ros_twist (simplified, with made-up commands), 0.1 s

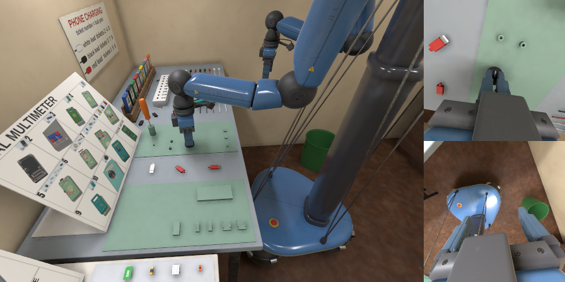R 268 -250 99, 0 0 -100, 1 -100 0, 94. L 454 256 27, 0 0 -100, 50 -87 0, 11. Base. Camera 153 751 509, 30 -70 -65, -93 -36 -4

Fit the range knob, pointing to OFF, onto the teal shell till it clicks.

right_twist: {linear: {x: 0.000, y: 0.000, z: 0.000}, angular: {x: 0.00, y: 0.00, z: 0.00}}
right_gripper: {position: 0.094}
left_twist: {linear: {x: 0.021, y: -0.119, z: 0.133}, angular: {x: 0.00, y: 0.00, z: 0.09}}
left_gripper: {position: 0.007}
cmd_vel: {linear: {x: 0.000, y: 0.000}, angular: {z: 0.00}}
